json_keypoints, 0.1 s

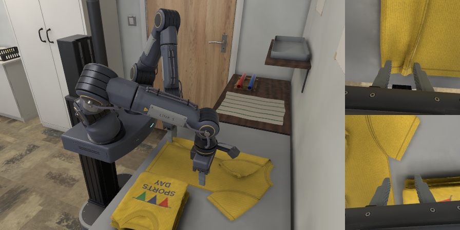R 543 -256 127, 0 13 -99, 0 -99 -13, 45. L 303 32 39, 1 0 -100, 0 -100 0, 40. Base. Camera 685 -854 693, -35 80 -48, 92 39 -1
{"right": {"points": [543.5, -271.5, 246.1, 542.9, -223.9, 131.3, 543.1, -288.1, 123.0]}, "left": {"points": [301.7, 32.3, 159.1, 303.4, 2.2, 39.2, 303.4, 61.9, 39.1]}, "base": [0.0, 0.0, 0.000]}

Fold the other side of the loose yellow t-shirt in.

{"right": {"points": [571.1, -272.5, 228.5, 571.0, -228.9, 112.2, 571.1, -293.3, 106.0]}, "left": {"points": [301.3, 30.4, 146.6, 301.7, 0.4, 26.6, 301.7, 60.1, 26.6]}}
